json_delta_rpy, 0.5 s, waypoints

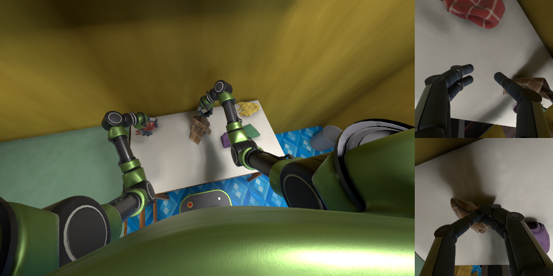R 632 -101 122, 2 11 -99, -15 -98 -11, 0, tips 0 -12 144, 12 2 145, -12 1 145. L 573 228 141, 11 -21 -97, 53 -81 23, 36, tips 0 27 146, 12 -26 146, -12 -26 147. Base. Head -11 63. Camera 97 -12 853, 44 -9 -89, -19 -98 0

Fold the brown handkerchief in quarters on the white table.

{"right": {"position": {"x": -17.9, "y": 5.6, "z": 85.2}, "rotation": {"roll": 10.9, "pitch": -1.6, "yaw": -18.7}, "thumb": {"thumb_x": 0.0, "thumb_y": 20.2, "thumb_z": -9.8}, "index": {"index_x": 0.0, "index_y": -16.5, "index_z": -9.3}, "middle": {"middle_x": 0.0, "middle_y": -16.4, "middle_z": -9.1}}, "left": {"position": {"x": -1.5, "y": -56.5, "z": 30.1}, "rotation": {"roll": -15.2, "pitch": 10.6, "yaw": 8.2}, "thumb": {"thumb_x": 0.0, "thumb_y": -0.1, "thumb_z": 0.0}, "index": {"index_x": 0.0, "index_y": -0.7, "index_z": 0.3}, "middle": {"middle_x": 0.0, "middle_y": -0.5, "middle_z": -0.3}}, "head": {"pan": -0.1, "tilt": 0.0}}
